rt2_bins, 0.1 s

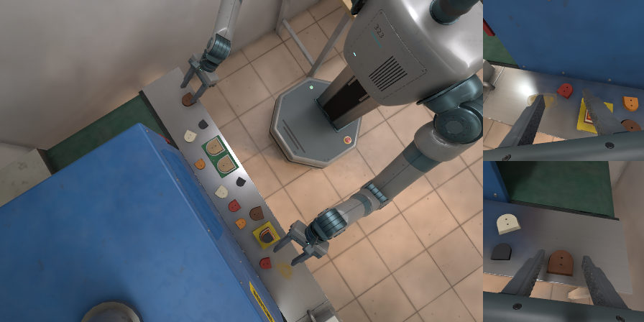R 607 -367 63, 66 1 -75, 1 -100 0, 67. L 632 379 162, 64 24 -73, 35 -94 0, 68. Base. Camera 640 79 1143, -6 -8 -100, -84 54 1

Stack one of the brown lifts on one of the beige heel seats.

0 132 129 121 128 128 128 114 128 128 128 128 128 128 119 128 128 128
